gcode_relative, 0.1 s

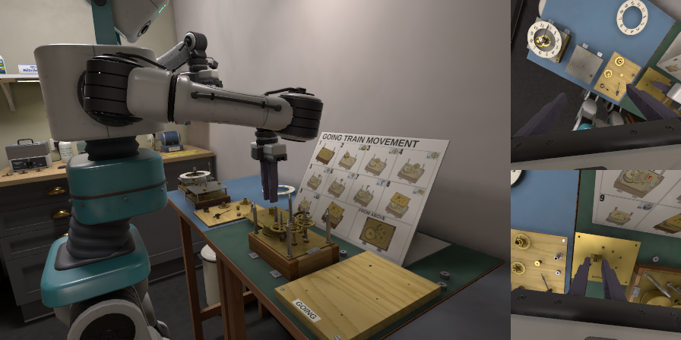R 446 -30 83, 0 0 -100, 0 -100 0, 24. L 353 239 317, 0 0 -100, 61 -79 0, 128. Base. Camera 1 -772 357, 46 86 -21, 87 -49 -7

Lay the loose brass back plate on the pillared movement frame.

T1 G91 G1 X0.6 Y-0.2 Z-1.1
